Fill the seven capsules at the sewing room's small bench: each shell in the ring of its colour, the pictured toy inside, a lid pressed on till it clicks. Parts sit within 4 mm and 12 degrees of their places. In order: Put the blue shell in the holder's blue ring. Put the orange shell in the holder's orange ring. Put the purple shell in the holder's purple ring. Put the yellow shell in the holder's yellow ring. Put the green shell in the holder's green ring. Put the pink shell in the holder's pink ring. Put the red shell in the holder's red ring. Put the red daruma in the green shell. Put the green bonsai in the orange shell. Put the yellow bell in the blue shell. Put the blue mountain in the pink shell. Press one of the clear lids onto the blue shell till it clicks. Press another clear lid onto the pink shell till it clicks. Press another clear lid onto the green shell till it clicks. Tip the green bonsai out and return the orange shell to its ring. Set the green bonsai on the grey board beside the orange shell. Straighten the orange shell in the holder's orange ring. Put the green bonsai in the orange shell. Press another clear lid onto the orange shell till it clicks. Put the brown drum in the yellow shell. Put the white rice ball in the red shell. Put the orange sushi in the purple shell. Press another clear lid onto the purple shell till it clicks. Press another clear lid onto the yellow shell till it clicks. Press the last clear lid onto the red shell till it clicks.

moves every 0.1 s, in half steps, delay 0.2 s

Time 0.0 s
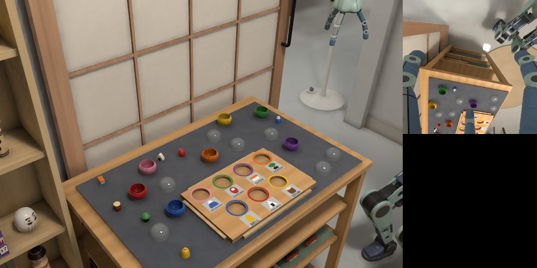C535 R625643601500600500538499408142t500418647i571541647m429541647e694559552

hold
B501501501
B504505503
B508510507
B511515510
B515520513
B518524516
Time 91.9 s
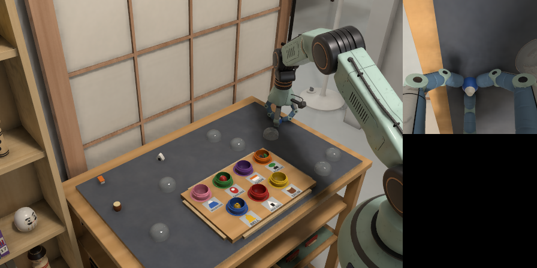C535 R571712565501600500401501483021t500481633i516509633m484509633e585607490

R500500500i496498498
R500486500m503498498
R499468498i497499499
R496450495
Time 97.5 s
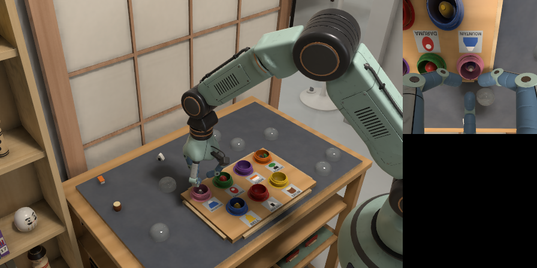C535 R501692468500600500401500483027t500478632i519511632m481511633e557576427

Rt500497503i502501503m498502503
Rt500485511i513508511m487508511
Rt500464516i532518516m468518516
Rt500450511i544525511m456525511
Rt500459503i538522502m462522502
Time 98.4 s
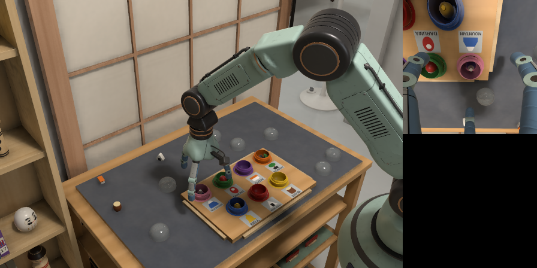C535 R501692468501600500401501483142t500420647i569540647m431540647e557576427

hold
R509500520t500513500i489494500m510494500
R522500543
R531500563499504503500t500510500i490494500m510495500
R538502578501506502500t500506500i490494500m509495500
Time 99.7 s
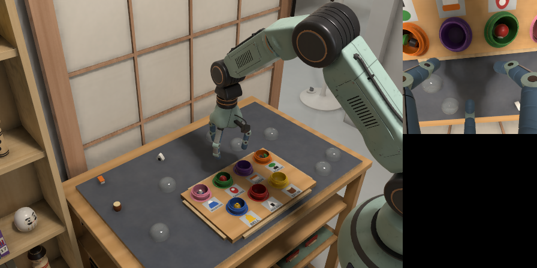C535 R520692507500600499400500494087t500442647i542524647m457525647e562580449

R527518554t500509500m504498500
R519522536502502499500t500501499i496498499m504498499
R509514518t500505499i491495498m510494498
Rt500502500i499499500m502499500
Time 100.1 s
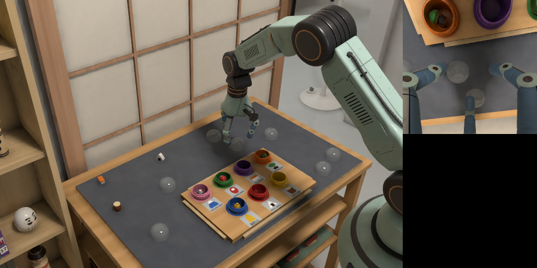C535 R529695524500600499400500500069t500455647i535520647m464521647e564586461

Rt500507499i495497499m505497499
Rt500503500i504502501m496502501
R501502502
R508510510
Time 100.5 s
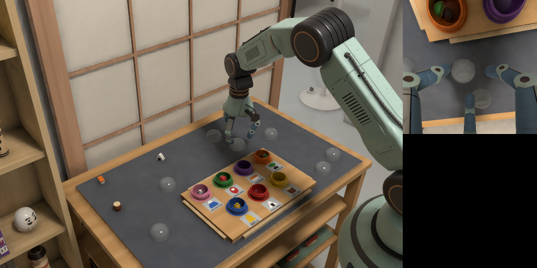C535 R529697525500600500400500500059t500458646i531518646m469518646e564587461

R513520519
R512534517
R507544508
R501538502
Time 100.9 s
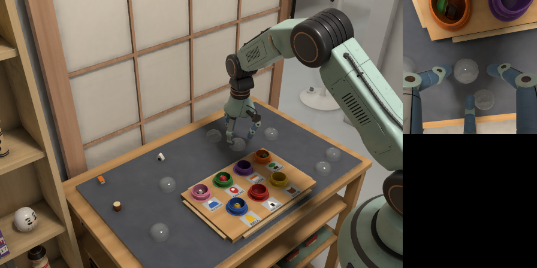C535 R531700528500600500400500500063t500460646i534520647m466520647e564589464

R500528500
R500514500
hold
hold
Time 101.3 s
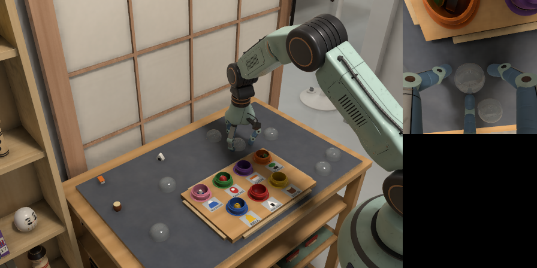C535 R532707528500600500400500500063t500460646i534520647m466520647e563592466

Rt500505500i496498500m505497500
hold
Rt500505500i496498500m505497500
Rt500505500i496498500m505497500
Rt500505500i496498500m505497500
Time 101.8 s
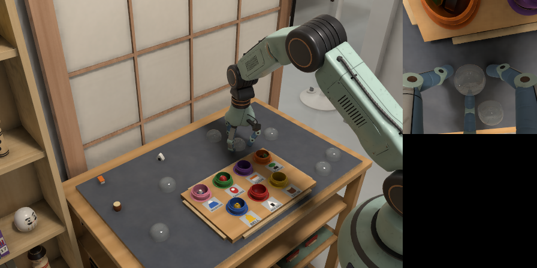C535 R532707528500600500400500500055t500464646i531518647m470517647e563592466

Rt500505500i496497500m505497500
Rt500501500i499500500m501499500
Rt500504498i494497498m506496497
Rt500508497i489494496m512493495
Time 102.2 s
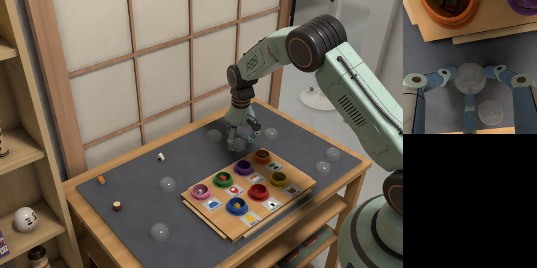C535 R532707528500600500400500500047t500468647i528516647m473516647e563592466

Rt500511496i486491494m515491493
R500498500i486492495m514492495
R500486500
R499470498
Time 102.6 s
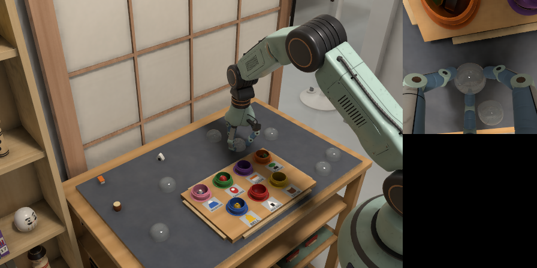C535 R532707528500600500400500500044t500469646i527515646m475514646e563592466

R500452487
R499442473m512492495
R495448444500496500500
R492460418500494500500
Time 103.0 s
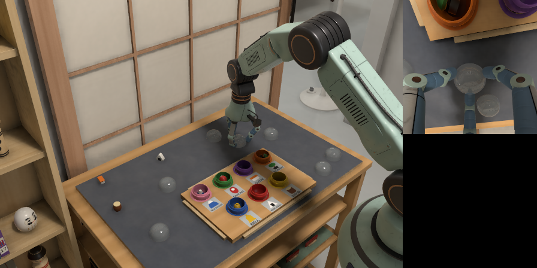C535 R531701527500600500400500500044t500469646i527515646m475514646e564589464

R491476401500494500500
R490492393498492501500
R490500393497492499500
R490500393497492499500
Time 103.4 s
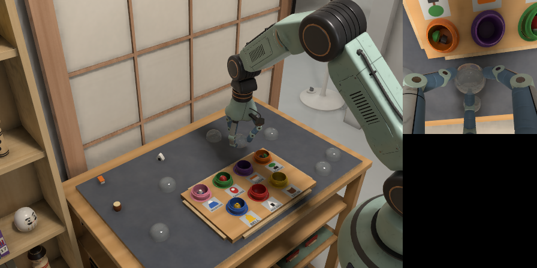C535 R530692508499600501400499496044t500469646i527515646m475514646e566576446

R489500391498492501500
R489500391500492500500
R490500393500492500500
R491500395498494501500
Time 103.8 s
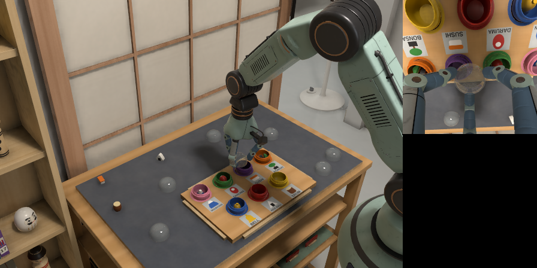C535 R528692484499600500400499490044t500469646i527515646m475514646e568569432

R492502403497494499500
R492504418497494499500
R495508436
R495510455498498501500
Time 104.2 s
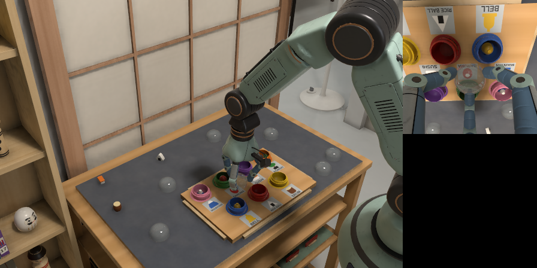C535 R526692462500600501401500485044t500469646i527515646m475514646e570566420

R498508475
hold
hold
hold
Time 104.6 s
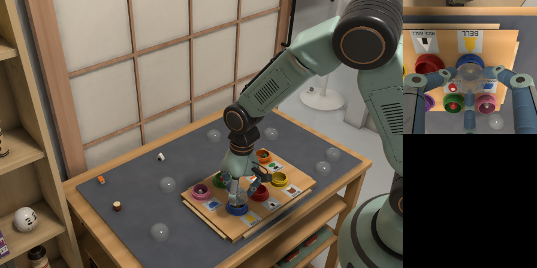C535 R525694454500600500401500484044t500469646i527515646m475514646e570566418

hold
R498510501
R496522501
R496522501
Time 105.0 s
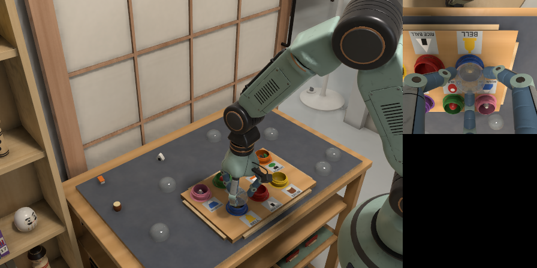C535 R525694454500600500401500484044t500469646i527515646m475514646e570566418

R498516501
R500510500
R500508500
R500508500
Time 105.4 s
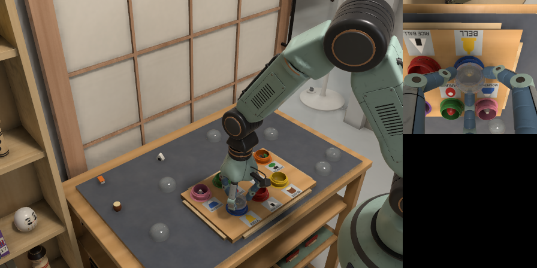C535 R525698454500600499401500484044t500469646i527515646m475514646e567568420

R500508500
hold
hold
R500508500t500514495i484490493m517490493
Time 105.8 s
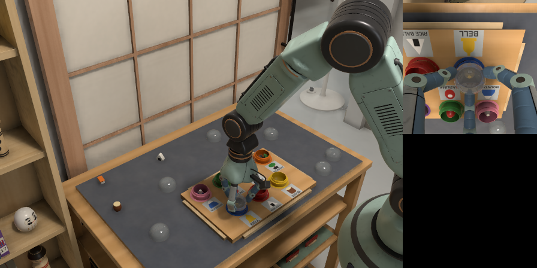C535 R525699454500600500401500484045t500469646i527515646m475514646e566568420

R500512500t500524490i472484485m528483484
R500516500t500531485i464479477m536479476
R500520500t500531485i464479477m536479476
R500524500
R500526500m537480476
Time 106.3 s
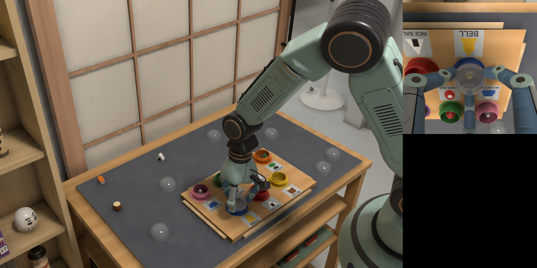C535 R525700454500600500401500484043t500470645i526515645m475514645e566569420

R500530500
R500532500
R500532500
hold
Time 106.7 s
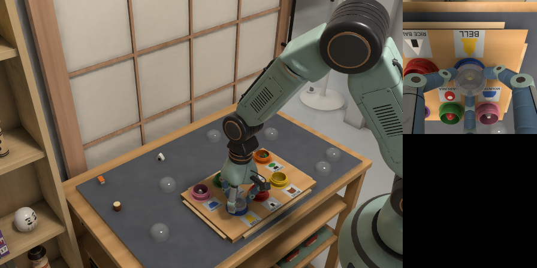C535 R525701454499600500401499484043t500470645i527515645m476514645e565569421

R500524500
R500516500
R500510500
R500508500
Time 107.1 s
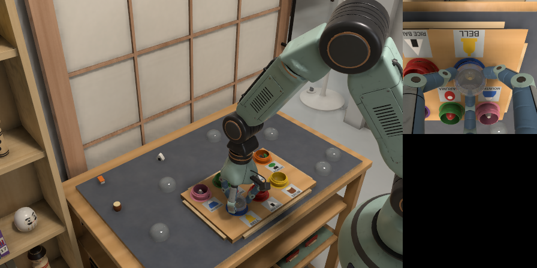C535 R525701454500600500401499484043t500470645i527515645m476514645e565569421

R500508500
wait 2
R500504500t500525490i469483484m530482483
R500502500t500520493i475487489m524485488
R500500500t500517495i478489492m521487491
R500494500t500515495i481491493m518490492
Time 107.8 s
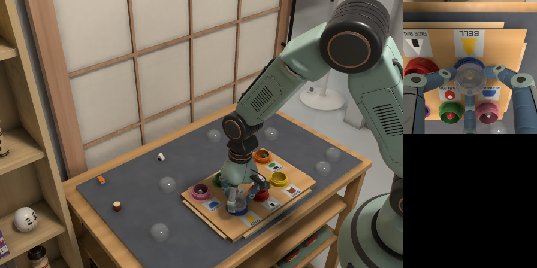C535 R525700454500600500401500484044t500469646i527514645m476514645e566569420

R502488499t500513496i484492495m516491494
R502484499t500512496i485492495m514491494
R500488500t500511497i486493495m513491495
Rt500510497i487493495m512492495
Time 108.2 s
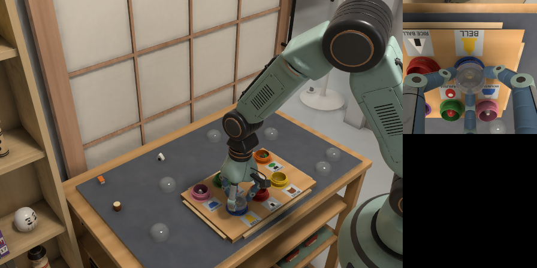C535 R525698454500600499401500484045t500469646i528515646m475515646e567568420

hold
R500500500t500509497i488494496
Ri489494496m510493496
R501506502t500507498i491495497m509494497
R501512502t500506498i492496497m508495497
R501514502i493496498m507496498
